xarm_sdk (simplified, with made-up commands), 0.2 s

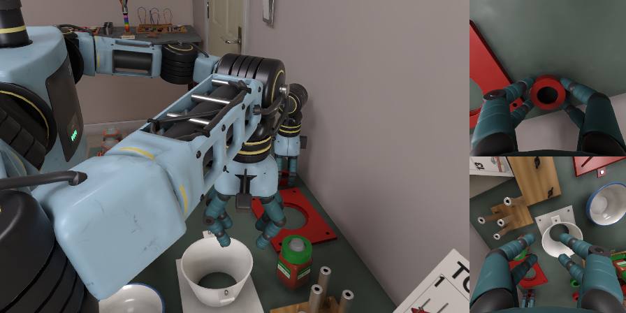R 374 -271 189, 0 1 -100, -95 31 0, 35, tips 19 -26 131, 19 25 131, -19 25 131, -19 -25 131. L 594 91 18, 0 0 -100, 34 94 0, 36, tips 19 26 130, 19 -26 131, -19 -26 131, -19 26 131. Base. Camera 261 -635 538, 22 83 -51, 97 -25 2
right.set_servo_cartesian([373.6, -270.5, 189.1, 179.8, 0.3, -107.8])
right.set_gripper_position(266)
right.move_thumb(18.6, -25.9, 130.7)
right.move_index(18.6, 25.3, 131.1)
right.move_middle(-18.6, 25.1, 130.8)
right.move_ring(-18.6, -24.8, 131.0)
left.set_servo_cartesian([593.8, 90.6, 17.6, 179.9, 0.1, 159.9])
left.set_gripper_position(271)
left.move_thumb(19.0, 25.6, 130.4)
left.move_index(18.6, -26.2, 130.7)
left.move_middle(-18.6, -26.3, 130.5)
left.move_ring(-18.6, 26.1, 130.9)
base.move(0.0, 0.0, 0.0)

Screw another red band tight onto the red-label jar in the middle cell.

right.set_servo_cartesian([373.7, -270.6, 189.0, 179.8, 0.3, -107.8])
right.set_gripper_position(271)
right.move_thumb(18.6, -26.1, 130.7)
right.move_index(18.6, 25.8, 131.1)
right.move_middle(-18.6, 24.7, 131.1)
right.move_ring(-18.6, -24.4, 131.1)
left.set_servo_cartesian([591.9, 90.5, 22.8, 179.9, 0.2, 159.9])
left.set_gripper_position(143)
left.move_thumb(18.5, 6.1, 122.9)
left.move_index(18.6, 4.2, 118.3)
left.move_middle(-18.6, 4.1, 118.1)
left.move_ring(-18.6, -4.4, 118.4)
base.move(-0.2, 0.1, 0.0)
